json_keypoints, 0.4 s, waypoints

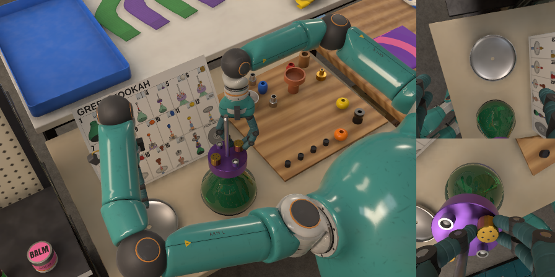R 415 109 213, -18 14 -97, -64 -77 0, 19, tips 0 -18 146, 12 17 147, -12 20 147. L 453 404 273, 1 0 -100, 93 -36 0, 126, tips 0 75 145, 12 -74 147, -12 -74 147. Base. Camera -228 661 1231, 53 -37 -76, -63 -78 -5
{"right": {"points": [437.1, 92.3, 329.3, 428.0, 124.7, 212.5, 402.9, 94.2, 212.6], "thumb": [0.0, -18.2, 145.7], "index": [11.5, 16.9, 147.3], "middle": [-11.5, 19.7, 146.7]}, "left": {"points": [452.2, 404.1, 393.4, 521.1, 378.2, 273.7, 384.7, 430.5, 273.0], "thumb": [0.0, 75.1, 145.4], "index": [11.5, -74.0, 146.6], "middle": [-11.5, -74.0, 146.6]}, "base": [0.0, 0.0, 0.000]}

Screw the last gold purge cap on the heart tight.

{"right": {"points": [415.2, 80.4, 329.2, 426.2, 108.1, 212.4, 402.3, 107.4, 212.4], "thumb": [0.0, -11.2, 143.4], "index": [11.5, 12.2, 145.5], "middle": [-11.5, 12.5, 144.7]}, "left": {"points": [452.0, 404.1, 393.5, 520.9, 378.2, 273.9, 384.5, 430.5, 273.2]}, "base": [0.0, 0.1, 0.000]}
